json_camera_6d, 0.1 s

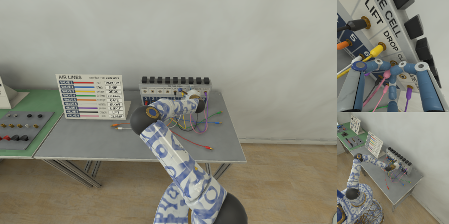R 144 -126 897, 1 -38 93, 88 -44 -19, 5, tips 0 -14 134, 3 1 125, -14 7 133. Base. Head 0 48. Camera 1594, 0 -67 -74
{"arm": {"position": [0.144, -0.126, 0.897], "rotation": [-0.482, -0.814, -0.325, 0.876, -0.443, -0.190], "gripper": 0.005, "thumb": [0.000, -0.014, 0.134], "index": [0.003, 0.001, 0.125], "middle": [-0.014, 0.007, 0.133]}, "base": [0.000, 0.000, 0.000], "head": [0.000, 0.836]}

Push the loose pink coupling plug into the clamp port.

{"arm": {"position": [0.146, -0.132, 0.900], "rotation": [-0.484, -0.803, -0.348, 0.875, -0.440, -0.204], "gripper": 0.000, "thumb": [0.000, 0.001, 0.123], "index": [-0.004, -0.002, 0.122], "middle": [0.004, -0.002, 0.120]}, "base": [0.000, 0.000, 0.000], "head": [0.000, 0.836]}
